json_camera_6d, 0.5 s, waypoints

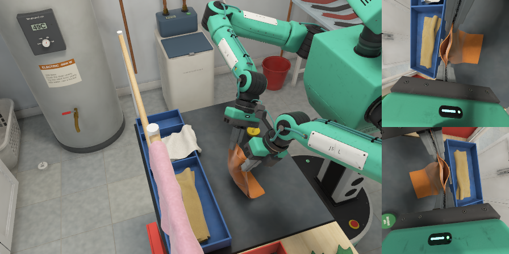R 140 62 982, -23 95 21, -87 -10 -48, 3. L 169 121 920, -44 59 67, 87 11 48, 3. Base. Camera 923, -5 -70 -71
{"right": {"position": [0.140, 0.062, 0.982], "rotation": [0.437, 0.295, -0.850, -0.870, -0.103, -0.483], "gripper": 0.003}, "left": {"position": [0.169, 0.121, 0.920], "rotation": [-0.212, -0.797, 0.566, 0.871, 0.109, 0.479], "gripper": 0.003}, "base": [0.000, 0.000, 0.000]}

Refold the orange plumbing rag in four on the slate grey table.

{"right": {"position": [0.085, 0.125, 1.021], "rotation": [0.500, 0.282, -0.819, -0.833, -0.103, -0.544], "gripper": 0.000}, "left": {"position": [0.120, 0.183, 0.959], "rotation": [-0.262, -0.785, 0.561, 0.833, 0.110, 0.542], "gripper": 0.003}, "base": [0.000, 0.000, 0.000]}
